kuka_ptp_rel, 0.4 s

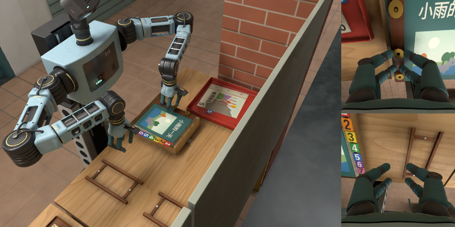R joints 95 66 -89 136 -85 92 -24, 341 -199 150, 0 0 -100, 8 -100 0, 31, tips 19 -24 131, 19 23 131, -19 24 131, -19 -23 131. L joints 89 48 -96 126 -94 85 -19, 367 128 93, 0 0 -100, -12 -99 0, 16, tips 19 17 130, 19 -16 130, -19 -10 128, -19 9 128. Torso joints 679. Base. Camera 901 -709 1048, -38 59 -71, 86 50 -5

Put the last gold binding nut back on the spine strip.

R: PTP_REL {A1 0.03, A2 0.00, A3 0.03, A4 0.00, A5 0.05, A6 0.03, A7 0.00}
R: GRIP(31.0)
L: PTP_REL {A1 0.49, A2 1.77, A3 -0.31, A4 -1.59, A5 0.72, A6 -0.24, A7 -54.80}
L: GRIP(1.3)
